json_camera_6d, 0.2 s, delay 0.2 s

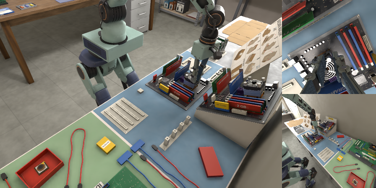R 256 -77 878, -5 73 68, -84 34 -42, 18. Base. Camera 630, 5 -73 -69
{"arm": {"position": [0.256, -0.077, 0.878], "rotation": [0.544, 0.590, -0.597, -0.838, 0.343, -0.425], "gripper": 0.018}, "base": [0.000, 0.000, 0.000]}

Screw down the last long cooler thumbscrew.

{"arm": {"position": [0.257, -0.077, 0.878], "rotation": [0.748, 0.477, -0.462, -0.662, 0.488, -0.568], "gripper": 0.000}, "base": [0.000, 0.000, 0.000]}
